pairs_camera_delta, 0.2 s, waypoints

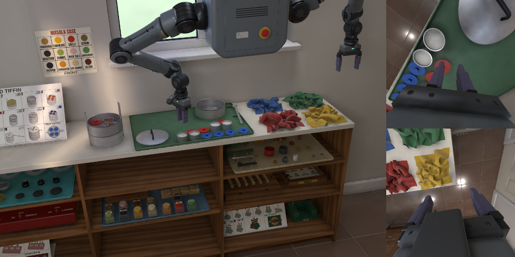R 805 -319 2088, 4 89 45, 98 -14 17, 94. L -54 -48 2067, 4 89 46, -64 -33 69, 32. Base. Camera 1822, -4 -89 -45

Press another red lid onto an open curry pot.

R: position x=+0 y=+0 z=+0 rotation rx=+0.0 ry=+0.0 rz=+0.1 | L: position x=+35 y=+6 z=+13 rotation rx=-0.3 ry=+1.2 rz=+1.0 | base forward=+0 left=+0 turn_left=+0.0
